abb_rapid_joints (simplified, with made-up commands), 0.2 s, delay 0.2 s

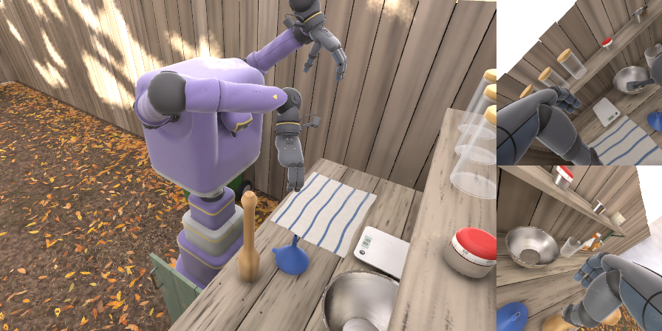R joints 125 28 -119 96 84 -93 115, 530 -224 1244, 0 -2 -100, 58 -82 2, 42, tips 17 11 106, 26 69 106, 7 69 106. L joints 128 12 -81 77 88 -98 65, 474 25 1454, 0 0 -100, -100 1 0, 83, tips 17 11 104, 26 -92 107, 7 -92 107. Torso joints 471. Camera 754 -744 1685, -47 67 -58, 82 58 0
T_ROB_R: MoveAbsJ [125.4,27.5,-118.5,96.0,84.0,-93.4,115.2], v10, fine, tool0;
T_ROB_R: g_MoveTo 41.6;
T_ROB_R: Set_thumb [16.7,11.4,105.7];
T_ROB_R: Set_index [26.3,68.6,106.3];
T_ROB_R: Set_middle [7.2,68.6,106.3];
T_ROB_L: MoveAbsJ [128.4,11.8,-81.1,77.5,87.6,-98.2,65.1], v10, fine, tool0;
T_ROB_L: g_MoveTo 82.6;
T_ROB_L: Set_thumb [16.8,10.8,104.2];
T_ROB_L: Set_index [26.3,-91.8,106.6];
T_ROB_L: Set_middle [7.2,-91.8,106.6];
Set_torso [470.8];

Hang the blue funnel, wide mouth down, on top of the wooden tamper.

T_ROB_R: MoveAbsJ [113.4,16.8,-121.9,84.8,84.9,-93.7,131.5], v300, fine, tool0;
T_ROB_R: g_MoveTo 41.8;
T_ROB_R: Set_thumb [17.2,11.9,105.3];
T_ROB_R: Set_index [26.3,68.8,106.4];
T_ROB_R: Set_middle [7.2,68.9,106.4];
T_ROB_L: MoveAbsJ [128.6,13.0,-80.8,78.4,87.9,-98.6,64.9], v30, fine, tool0;
